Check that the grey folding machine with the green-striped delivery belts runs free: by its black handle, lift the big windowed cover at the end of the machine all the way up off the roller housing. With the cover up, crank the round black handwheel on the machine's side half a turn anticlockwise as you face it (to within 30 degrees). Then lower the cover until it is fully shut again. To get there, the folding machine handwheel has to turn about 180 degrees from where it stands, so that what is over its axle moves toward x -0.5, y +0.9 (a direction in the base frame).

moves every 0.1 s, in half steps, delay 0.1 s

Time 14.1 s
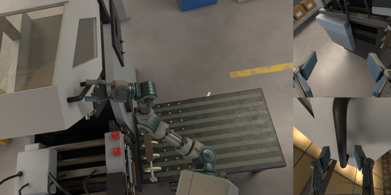C565 R420700350411456490476566428050e457801350 L419870191428542555569532565096e514891125

R576562526487498499500e491548529
R568582538477498496500e486562526
R546598548468496494500e481576522
R527610556458494492500e492588536
R517614558453494492500e502598545
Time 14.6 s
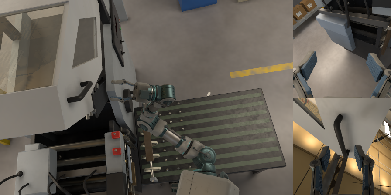C565 R435723360410457498480547414050e454820359 L419870191428542555569532565096e514891125

R516614560453494492500e515602549
R515614558453494492500e523602546
R518612557453494492500e525600536
R514614555454494490500e533602533
R513612554454494490500e534596522
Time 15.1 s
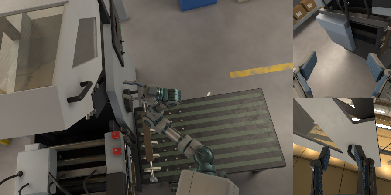C565 R439756375407464510487505401050e461849370 L419870191428542555569532565096e514891125

R514612555453496492500e534598511
R514612555453496492500e530596501
R513612554453494492500e532594493
R508612554454494494500e522588477
R506612553454496494500e530588474
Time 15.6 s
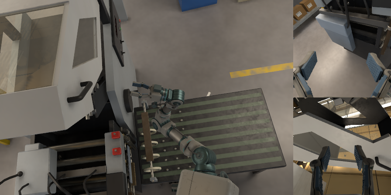C565 R443788391405475518492463408050e468875368 L419870191428542555569532565096e514891125

R505614553452496494500e529582471
R507612552452496494500e516568461
R505614553452496495500e525568461
R503614552453498496500e534566465
R505614553453498496500e524554462
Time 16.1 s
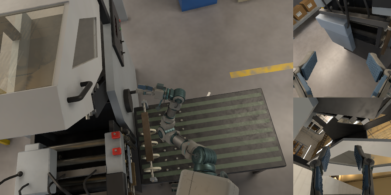C565 R444820405403488523493426433050e476895358 L419870191428542555569532565096e514891125

R503612552453496496500e509538460
R500614553453496496500e506530463
R498614552452498498500e507526470
R499614550452498498500e506522477
R499614550452498498500e507516484
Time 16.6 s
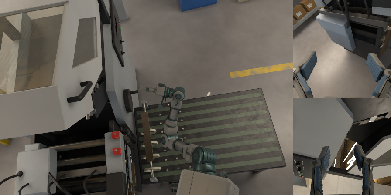C565 R443853420402499521495404472050e478904350 L419870191428542555569532565096e514891125

R498612552452500498500e509512491
R496612551452500498500e510508498
R495614550452498498500e513504506
R496614551452500498500e513500515
R496612551452500498500e516496523
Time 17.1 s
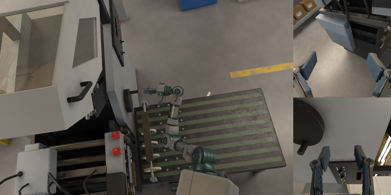C565 R442885434402508517495402517050e481905350 L419870191428542555569532565096e514891125

R495610550452500498500e521492531
R495606550455500497500e525488538
R498594543461500498500e526486540
R499576537468502498500
R499554526475502497500
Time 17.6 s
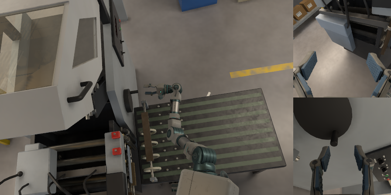C565 R440913446401513511495416554050e488902361 L419870191428542555569532565096e514891125

R501534518484500497500
R500514509
R501500503499502497500
hold
hold
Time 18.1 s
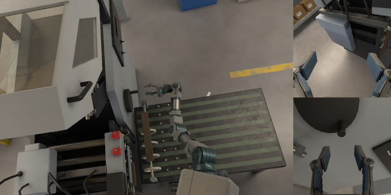C565 R440919449402515510494420560050e491901364 L419870191428542555569532565096e514891125

hold
hold
R501494498
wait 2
R499496497
R491496496
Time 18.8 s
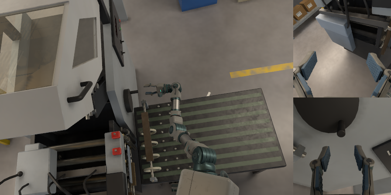C565 R439918449402516510493420560050e491901364 L419870191428542555569532565096e514891125

R478496495
R461496493
R449496492e473488496
R444498492e471486496
R442496491e475486497
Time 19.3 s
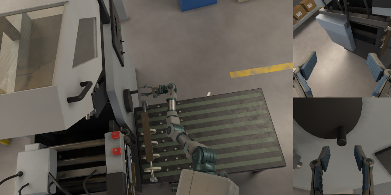C565 R428919447402516510493420560050e486899363 L419870191428542555569532565096e514891125

R451496491e479488497
R461496493
R469496495
R478496495
R491496496
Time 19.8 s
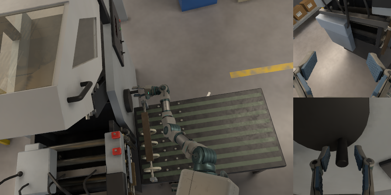C565 R417919446402516510493420560050e482896363 L419870191428542555569532565096e514891125

R499494497
R501494498
R501496498499500502466
hold
hold
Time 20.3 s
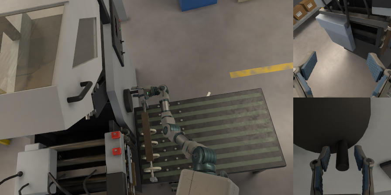C565 R417919446402515510494420560039e482896363 L419870191428542555569532565096e514891125

hold
hold
hold
R503496497501500498493
R503496497501500498504
hold
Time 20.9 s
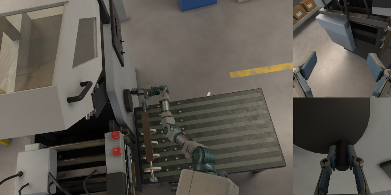C565 R417919446402515510494420560022e482896362 L419870191428542555569532565096e514891125

hold
hold
hold
R503492499510498502500
R503486497519498502500
R502476496531500503500
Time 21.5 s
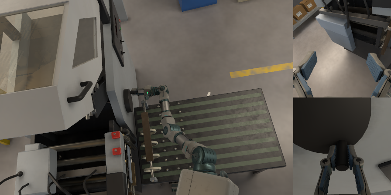C565 R417918446402514510494417555022e482897362 L419870191428542555569532565096e514891125

R502466495543500507500
R504456491553500509500e489508482
R504452486557500511500
R504454482558500509500
R504458477558498509500
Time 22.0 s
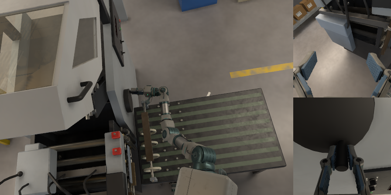C565 R417911444401504515497400509022e480901356 L418870192428543555569533565096e514891125

R505462476558498509500e498510486
R504466471558498509500e496508485
R505470469558498509500e500510487
R504474467559498510500e503510488
R506478463560498508500e505510489
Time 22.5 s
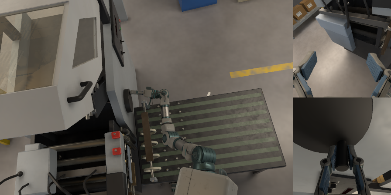C565 R417905438401489513503411454022e480904351 L419870191428542555569532565096e514891125

R506480463558496507500e507510490
R505486460557496506500e510510493
R506490459558496507500e510510493
R506494459558496507500e511508496
R506498459557496506500e512508499
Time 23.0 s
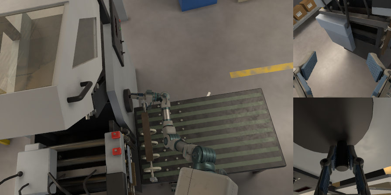C565 R418903430402479504508450414022e482907348 L419870191428542555569532565096e514891125

R506502459557498506500e512508499
R505508460558498507500e514506502
R507512461559496505500e515506507
R506516463557496504500e516504509
R505520465557496504500e517504510
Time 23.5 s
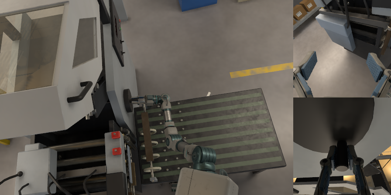C565 R419905422404475490509505400022e485909349 L419870191428542555569532565096e514891125

R506524468557496504500e518502513
R505528469557496504500e517500516
R505530474557498504500e519498517
R504534477558498502500e518498519
R504536482556498502500e517496521
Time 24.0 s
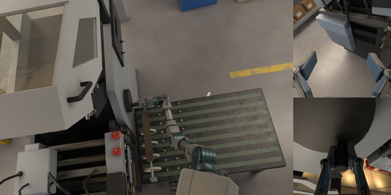C565 R419912417405478477506558419022e489909352 L419870191428542555569532565096e514891125

R505536485550498501500e517496521
R505534489544498500500e513494519
R503528493533498500500e510496516
R502522495521498497500e508498512
R502516495511498496500
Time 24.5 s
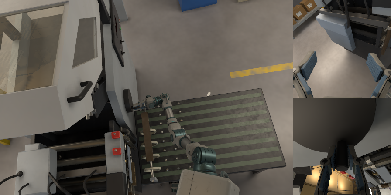C565 R420917415406485470504584446022e492907357 L419870191428542555569532565096e514891125

hold
hold
R500498500500500500500
hold
hold
hold
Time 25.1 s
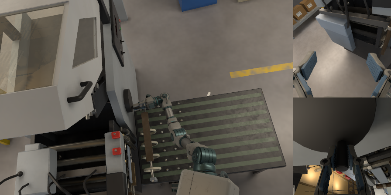C565 R420918415406486469504586448022e492907357 L419870191428542555569532565096e514891125

R503496499500500500500
hold
hold
hold
R501496498500500500520
hold
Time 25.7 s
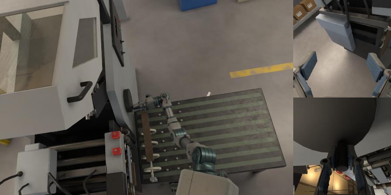C565 R420917416406486469504586449023e492907357 L419870191428542555569532565096e514891125

hold
hold
hold
R513502500497500497500
R531506499
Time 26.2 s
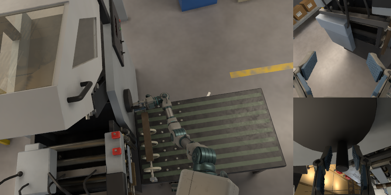C565 R420918416406486470505585448042e493907357 L419870191428542555569532565096e514891125

R555504501499500497500
R575498504
R584472499499500502500
R580434488498500504500e553530476
R557402476496500505500e548530471
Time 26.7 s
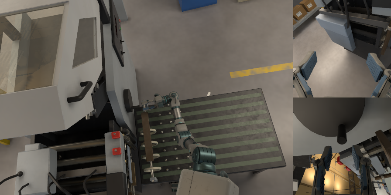C565 R439912415405487471505585447042e504914352 L419870191428542555569532565096e514891125

R529382465495500506508e519522469
R511374461497500507500e491512472
R505372460497500507500e481504480
R505370460494500508500e479500488
R507370461494500508500e477496496
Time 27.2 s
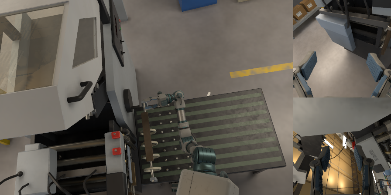C565 R444880406406482473501582443050e504917346 L419870191428542555569532565096e514891125

R505372460495500506500e473492505
R505372460497502507500e473486512
R503370460497502507500e471482520
R502370461495502506500e471476529
R502370461495500506500e468470536
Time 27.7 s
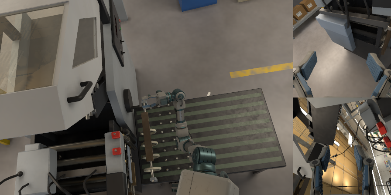C565 R444846395406477476496580440050e498913351 L419870191428542555569532565096e514891125

R500370461496500509500e467462542
R498372462496502509500e468456545
R498370462495502506500e468448551
R496370461495502506500e470438557
R496370461497502507500e472430557
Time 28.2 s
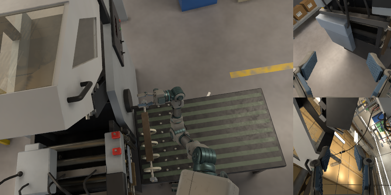C565 R443812384407472478492577437050e490900365 L419870191428542555569532565096e514891125

R493372462497504507500e474422556
R493372462495504506500e479414556
R494372460495502506500e483406556
R492370459497502507500e488400554
R490372460497502507500e494394548
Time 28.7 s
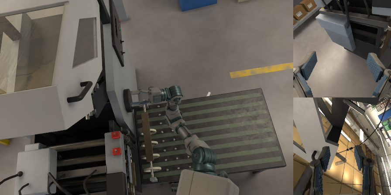C565 R440778374408467481487574434050e486875381 L419870191428542555569532565096e514891125

R490372460494502508500e497388540
R492370459494504508500e497386531
R490372458497504507500e492382518
R490372460497502507500e473382496
R488372459496502509500e453384474
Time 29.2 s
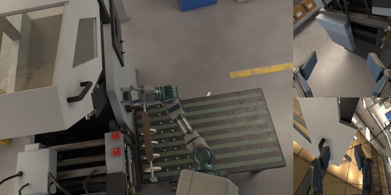C565 R436744363409463485482571432050e483842387 L419870191428542555569532565096e514891125

R488372459496502509500e446388460 Le500496500
R488374459495504506500e449388448
R489384462497504507500
R492398465497502507500
R496420474498502505500
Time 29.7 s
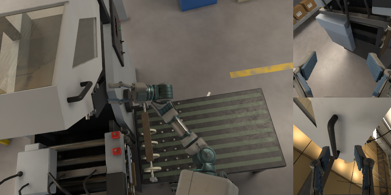C565 R431714353410458488478568430050e472814375 L419870191428542555569532565096e514891125

R501440483498502505500
R502462492
hold
hold
hold
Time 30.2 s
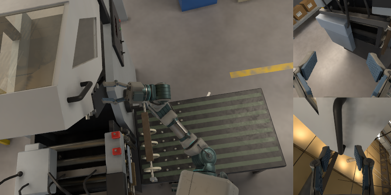C565 R430706350411456489476566429050e471807370 L419870191428542555569532565096e514891125

hold
R504496502
R500494500
R489488499
R476482500
R461474500
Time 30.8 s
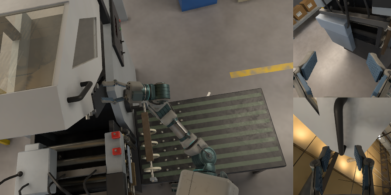C565 R428704350411456489476566429050e470805369 L419870191428542555569532565096e514891125

R451470497
R453472496
R460476495
R471480496
R481484498
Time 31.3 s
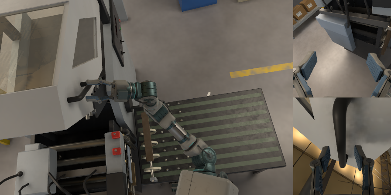C565 R416698350411457489477567429050e467800362 L419870191428542555569532565096e514891125

hold
R500496500
hold
R504498502500500500460
R504498502500500500460
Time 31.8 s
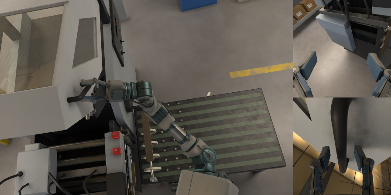C565 R413697349411456489476566429048e467799361 L419870191428542555569532565096e514891125

R504498502500500500460
R504498500500500500466
hold
hold
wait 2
R504510495502500501500
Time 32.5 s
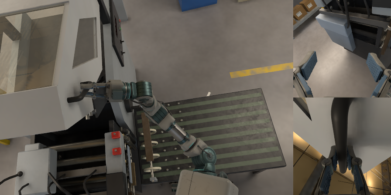C565 R413697350411456489476566429017e467799361 L419870191428542555569532565096e514891125

R504526491504500502500
R506546487508500502500
R505562485511500501500e488560527
R506578483513500501500
R506590483513500501500
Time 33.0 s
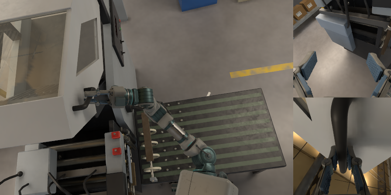C565 R414711346411456486475571434017e465813368 L419870191428542555569532565096e514891125

R505596485513500500500
R506598487513500500500
R504600491513500500500
R505600494514500498500
R505600498514500498500
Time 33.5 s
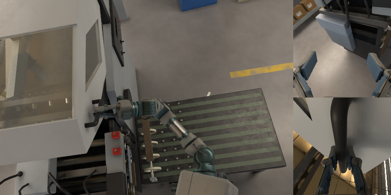C565 R414739341412456480474578444017e471837379 L419870191428542555569532565096e514891125

R504602500513500500500e547584532
R505602504513500500500e553582529
R504600506513500500500e561574526
R504598511512500497500e565566521
R505600513512502497500e571564517
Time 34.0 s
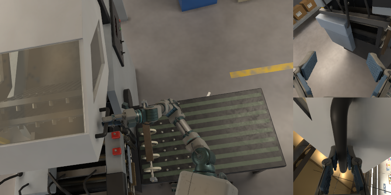C565 R414767341413458474473585455017e487858387 L418870190428542555569532565096e514891125

R503600517513502500500
R504598520513502500500
R503598521512502499500
R504598526512502499500
R503598528512502499500
